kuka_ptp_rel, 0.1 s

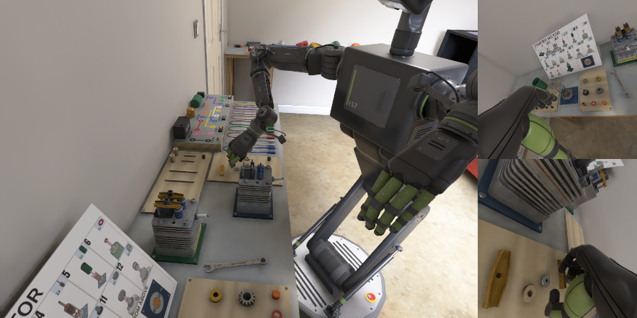R joints 78 67 -121 128 6 -55 63, 400 -268 26, 20 -31 -93, 88 48 3, 18, tips 17 24 106, 17 70 108, 6 44 75, -10 40 66, -21 39 60. L joints 54 71 -15 123 76 -102 37, 405 344 339, 0 0 -100, -100 0 0, 96, tips 15 12 123, 21 -106 124, 4 -106 125, -13 -107 122, -28 -104 102. Torso joints 446. Base. Camera 780 530 652, -36 -74 -56, -90 43 2

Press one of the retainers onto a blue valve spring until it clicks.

R: PTP_REL {A1 -1.08, A2 -0.42, A3 0.06, A4 -0.94, A5 -1.11, A6 0.43, A7 0.74}
R: GRIP(17.8)
